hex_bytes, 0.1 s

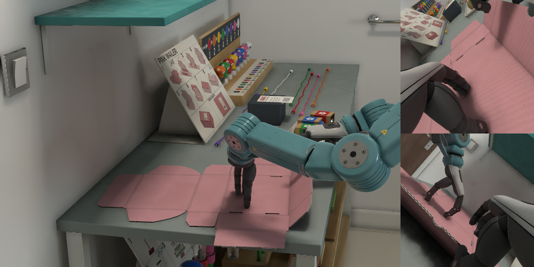R 236 589 1564, -51 86 -1, -86 -51 -4, 28, tips 16 18 106, 16 77 108, 6 43 74. L 87 636 1484, -1 100 1, 6 1 -100, 63, tips 15 -7 124, 21 -85 126, 4 -85 126. Base. Camera 653, -1 30 95, 100 3 0

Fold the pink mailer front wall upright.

7DF8A782C88680B802B8E80080080080080080080080080080080080080080080057D7F87F17FF8028097F0800800800800800800
